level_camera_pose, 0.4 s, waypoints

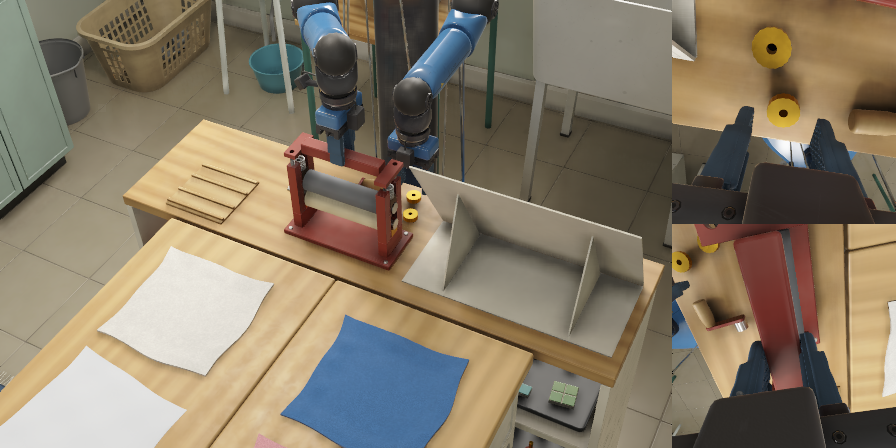R -65 1122 1385, -1 100 0, -50 -1 -87, 28. L 76 1293 1482, 0 100 0, -86 0 50, 50. Base. Camera 1342, -5 69 73, 100 7 0
R484781596499600500450499413028 L519823621500600500414500550050 B500500500

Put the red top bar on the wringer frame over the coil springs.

R484781596499600500450499413018 L519826620500600500414500550050
